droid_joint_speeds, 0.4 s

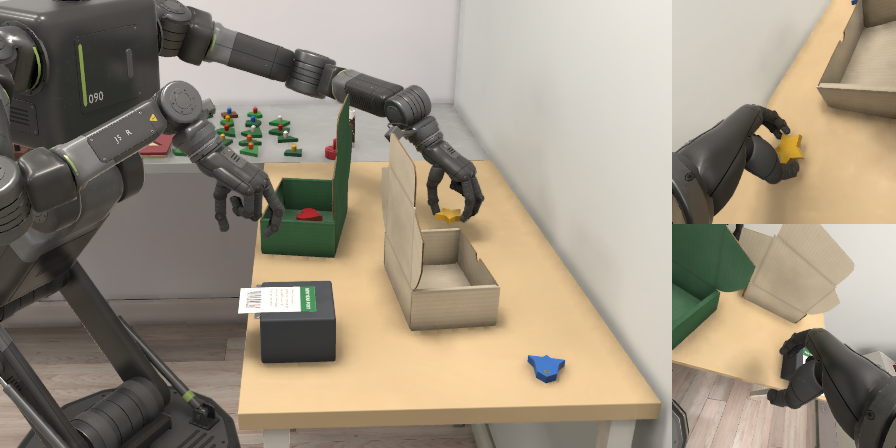R joints 65 40 -68 124 44 -84 56, 435 -86 938, 0 0 -100, 94 34 0, 60, tips 15 9 124, 23 84 125, 7 84 125, -10 40 66, -22 39 59. L joints 63 44 -63 73 51 -54 29, 637 318 858, 4 0 -100, -100 1 -4, 46, tips 15 -15 124, 24 -75 125, 6 -75 125, -10 -42 56, -22 -42 51. Torso joints 297. Base. Camera 1129 -1039 1455, -44 80 -40, 87 49 1

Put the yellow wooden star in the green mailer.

[0.00, 0.00, 0.00, 0.00, 0.00, 0.00, 0.00, 0.37, 0.000, 0.000, 0.000, 0.000, 0.000, 0.000, 0.000, 0.000, 0.000, 0.000, 0.000, 0.000, 0.000, 0.000, 0.000, 0.02, 0.02, -0.03, 0.01, 0.02, 0.00, 0.01, 0.68, 0.000, 0.000, 0.000, 0.000, 0.000, 0.000, 0.000, 0.000, 0.000, 0.000, 0.000, 0.000, 0.000, 0.000, 0.000, 0.000, 0.000, 0.000, 0.000]
